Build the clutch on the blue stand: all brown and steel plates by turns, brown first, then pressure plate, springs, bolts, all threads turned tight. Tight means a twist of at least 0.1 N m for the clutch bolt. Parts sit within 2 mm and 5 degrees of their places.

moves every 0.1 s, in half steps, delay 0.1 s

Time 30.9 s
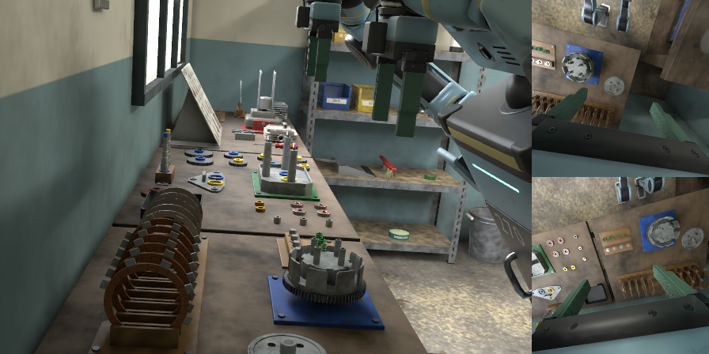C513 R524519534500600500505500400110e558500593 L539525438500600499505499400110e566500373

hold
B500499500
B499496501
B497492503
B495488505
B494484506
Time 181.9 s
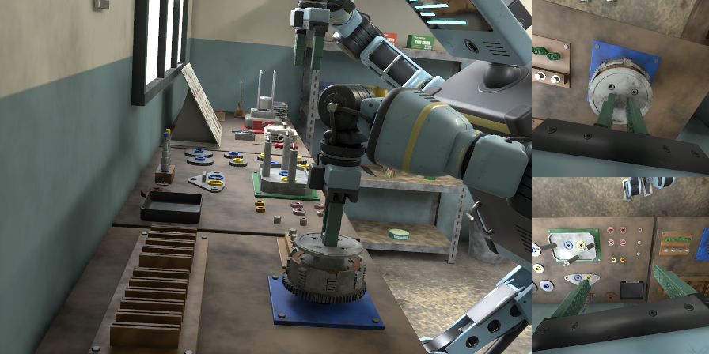C513 R525519610500600500527500404110e560499670 L531580483499600499505499400021e596539442

L500514500
L500526500
L500528500
L500518500
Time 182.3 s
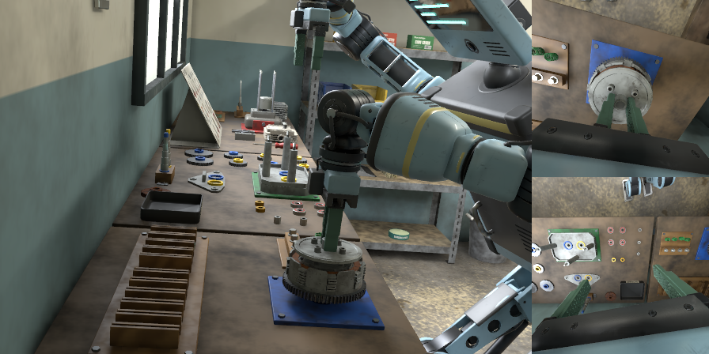C513 R525519610500600500527500404110e560499670 L531583483499600499505499400021e596541442

L502512499
L500506500500500500510
L500502500500500500509
hold
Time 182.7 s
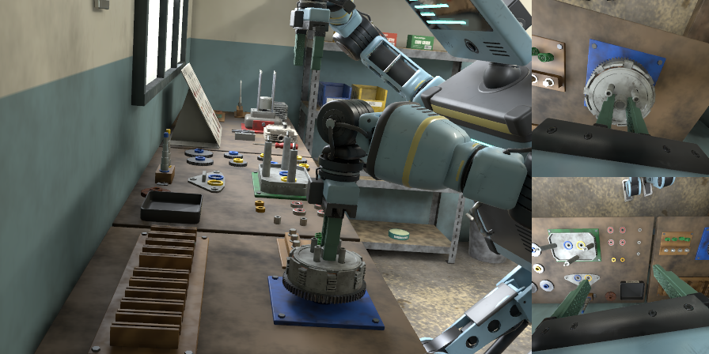C513 R525519610500600500527500404110e560499670 L531586483499600499505499400026e596542442

hold
hold
L500504500
L500508500
L500508500
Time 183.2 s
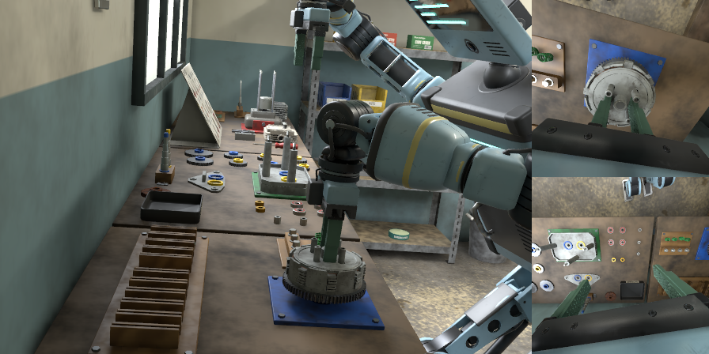C513 R525519610500600500527500404110e560499670 L531587483499600499505499400030e596542442

hold
hold
L500482500500490500500
L500458504500480500500
L502448523502476499500e491470509
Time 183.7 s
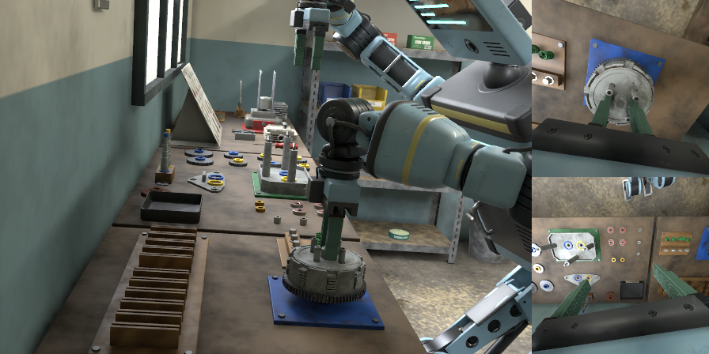C513 R525519610500600500527500404110e560499670 L531584483498600499510499400030e596542442

L507458548502476499500
L510476575499476498500
L512494593499476498496
L514512602500478500500
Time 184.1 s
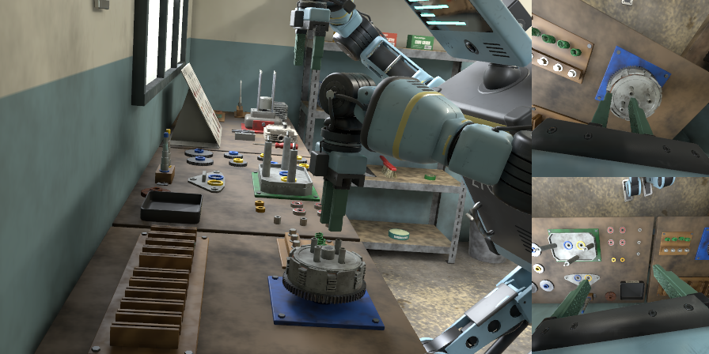C513 R525519610500600500527500404110e560499669 L533577495499600499527499404030e592537446

L514522597502478499500
L512536583502476499500
L508548569500476500500e475516536
L506560557500476500500
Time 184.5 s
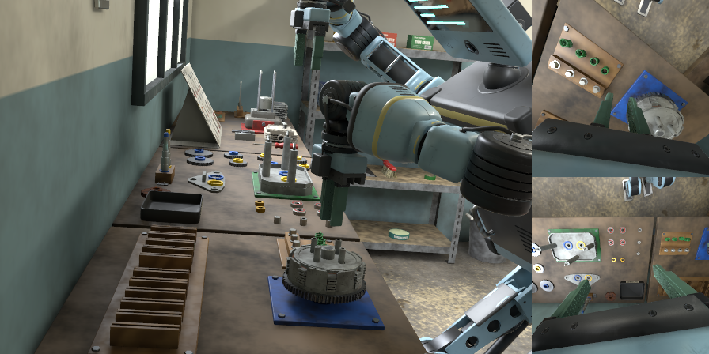C513 R525519610500600500527500404110e560499669 L535581513499600499542499409026e584539455

L507562548502476499500
L504552533502476499500
L503534521500480500500
L502518510500488500500
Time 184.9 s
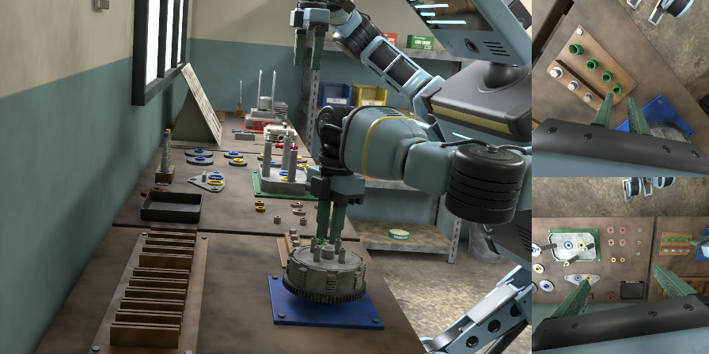C513 R525519610500600500527500404110e560499670 L536594524500600498559499419026e580545461

L500506504
hold
L500500500
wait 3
L499512503502500499500
